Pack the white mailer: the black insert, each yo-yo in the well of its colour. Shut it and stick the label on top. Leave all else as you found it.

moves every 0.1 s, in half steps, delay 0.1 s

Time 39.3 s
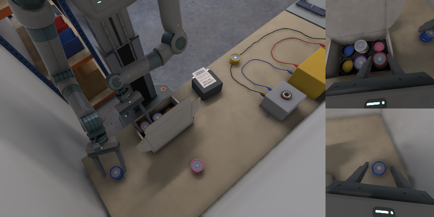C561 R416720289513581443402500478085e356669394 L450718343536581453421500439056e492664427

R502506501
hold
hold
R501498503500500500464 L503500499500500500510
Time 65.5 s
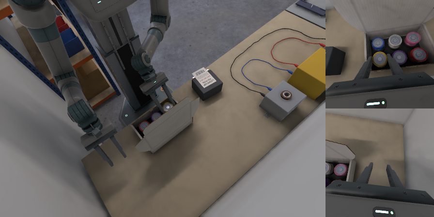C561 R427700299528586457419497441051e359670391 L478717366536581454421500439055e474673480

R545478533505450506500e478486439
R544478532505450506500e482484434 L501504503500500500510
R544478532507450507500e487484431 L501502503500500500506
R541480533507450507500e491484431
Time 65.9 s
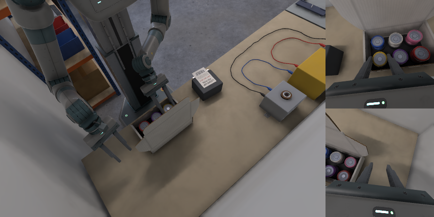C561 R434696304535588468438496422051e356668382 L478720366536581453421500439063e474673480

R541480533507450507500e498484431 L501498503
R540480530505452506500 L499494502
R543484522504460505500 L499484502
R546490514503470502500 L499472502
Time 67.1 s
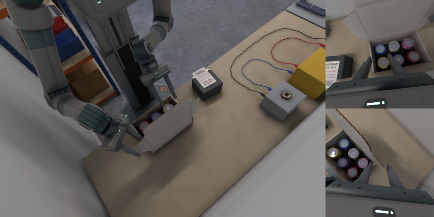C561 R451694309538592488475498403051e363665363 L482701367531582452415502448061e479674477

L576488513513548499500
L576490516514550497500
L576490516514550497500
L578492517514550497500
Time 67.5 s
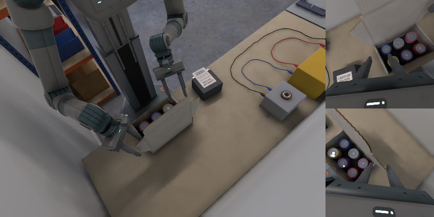C561 R452694309538592488475498403051e363665363 L494699369519585452404505472061e499672478

L576492516513550499500
L576490516514550500500
L573488513514550500500
L570486507513550499479
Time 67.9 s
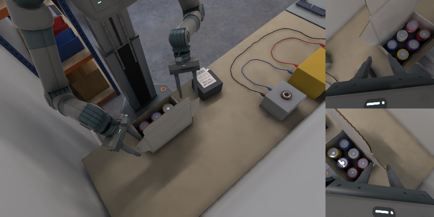C561 R452694309538592488475498403051e363665363 L506698371507589455400508500061e521667479

L559480494513550499500
L551476482513550499500
L542470470513550499500
L534470465513550499500
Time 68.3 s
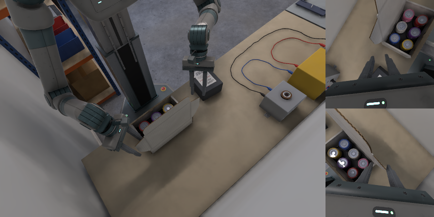C561 R452694309538592488475498403051e363665363 L516695371496592461404507528040e539658476

L517472461511550498500
L496478459510548500500
L478486458510542500500
L465494459507532500500
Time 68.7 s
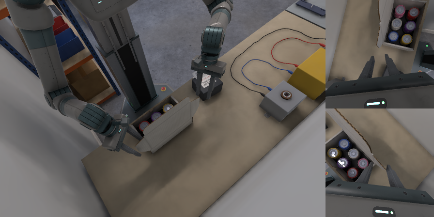C561 R452694309538592488475498403051e363665363 L520692365487594470415505553040e548652464

L461502461
L464506464503510499500
L471506471
L480504479
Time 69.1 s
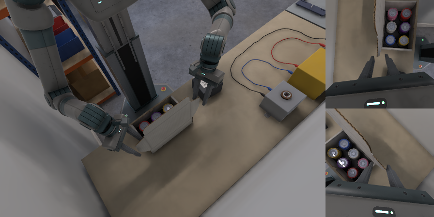C561 R452694309538592488475498403051e363665363 L515692358483595475424503565040e548651454

L488502489
hold
hold
hold
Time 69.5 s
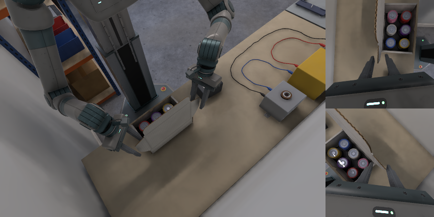C561 R451694309538592488475498403051e363665363 L512692355483596476424503565040e546651450

L494500505
L492500509
L489500512
L488498514500500500460
R497498508
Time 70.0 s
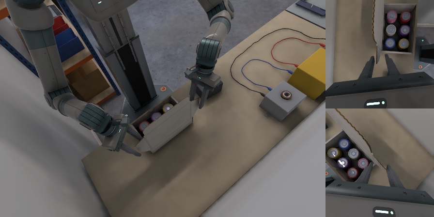C561 R451694309538592488475498403051e363665363 L511692356483595476424503565040e546651451

R493498517
R489498531
R484500542
R485498543 L498500503500496500500
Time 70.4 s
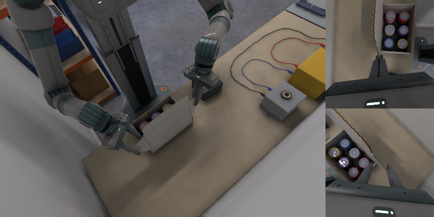C561 R451694311538592488475498403051e361665365 L510692357483595476424503565002e546652451

R488500535500500500460 L497500505500490500500
R493498524500500500460 L494500505500478500500
R500498517501498498460 L490500508499468502500
R503498509500498500487 L486500507499462502500
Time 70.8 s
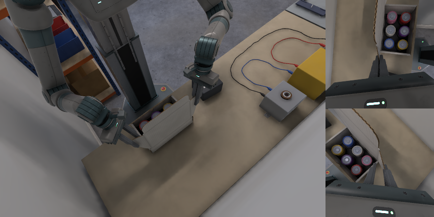C561 R448694316538592488474498403012e358665369 L510692358484595475421503562002e545652452

R501500506500500500500 L487500508499458502500
R497500501498502499500 L487500508497456501500
R496500502495506497500 L486500510494456498500
R494502508493510493500 L482502512491456496500
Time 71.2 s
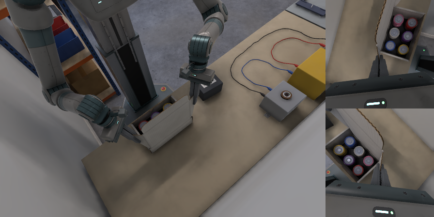C561 R449694317539591488475498403002e358666369 L508692358489595471410503543002e540656454

R492504512488514489500 L480504515486458493500
R492506516486516485500e479510577 L479506517483458493500
R492506516484516484500e478508586 L478508519481458492500
R492508516485518483500 L477508516480456494500
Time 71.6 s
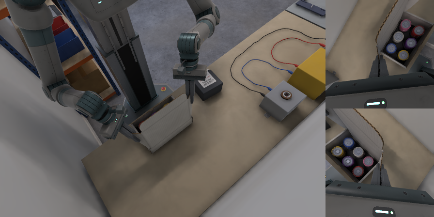C561 R448695319542589480470494405002e355667377 L505693360500593463403509521002e532662459

R492508516485518483500 L477510516480456494500
R492508516485518483500 L478510514479458495500
R492508516485516483500 L478510514479460495500
R494506513488512485500 L482508512482468498500
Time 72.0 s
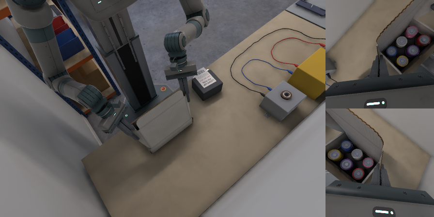C561 R447696321548582469460488409002e351667392 L502695362514587453401514496002e521667467

R496504509493510488500 L487504508488476499500
R497502505496506492500 L494502505
L498500503497492501500
R499500502
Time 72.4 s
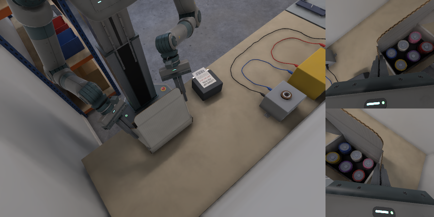C561 R446697323550578462454486412002e350667401 L499696363522583449403514481002e513670472

hold
hold
hold
R499500502499504494500 L499500502497494501500
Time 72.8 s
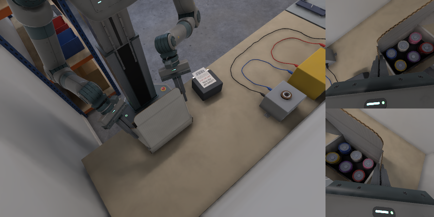C561 R446697323551577461454486412002e349667402 L499696363522583448403514480002e512670472

R499502504498508492500 L495502504496490499500
R500504510497518486500 L491504506490482500500
R500506514496526481500 L487506508486474500500
R502508518494532477500 L484508509480468501500
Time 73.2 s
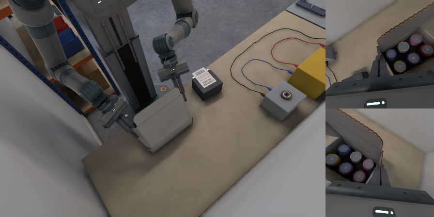C561 R446698324551575457449487415002e350666406 L498696364526581447404513473002e510671474

R501508520494534474500 L482510509477466501500
R500510522493536471500 L483510508474464502500
R500510522491536470500 L481512506474466502500
R501512520491534470500 L483514508473466504500
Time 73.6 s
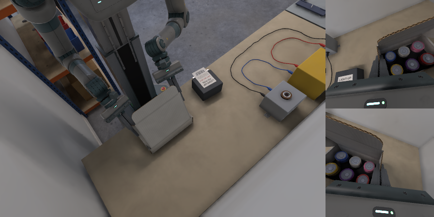C561 R446699326551566445432492427002e356665425 L496698364536573442411508455002e499672480

R501512520490530469500 L484514506473468501500
R500516517487524469500 L484516509472474498500e448498534
R497516515483518472500 L486518510473482494500
R494518513478510475500 L488520511476490489500
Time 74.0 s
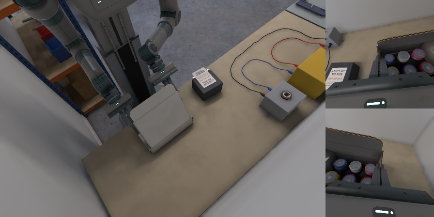C561 R447702329551554434421499439002e364661442 L493701365546563438420500440002e487673486

R492520512474504478500 L492522512477498484500
R490520510474498482500 L495520511481502482500
R490518508476496486500 L495518511484504482500
R491514506481496489500 L496514509488504485500
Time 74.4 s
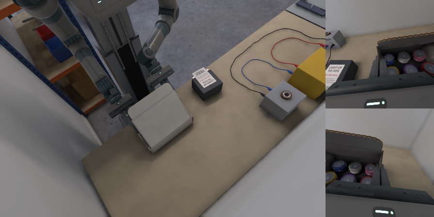C561 R446705331555539427420500440002e361658447 L492704367552550431420499439002e485672492

R494510505486498493500 L497510508492502490500
R496506502
hold
hold
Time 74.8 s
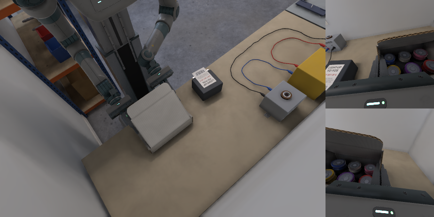C561 R445706331558532425421498439002e358658446 L491706368553544428419501441002e486671495

hold
hold
R499500502499500497500 L500498500500498500514
hold
hold
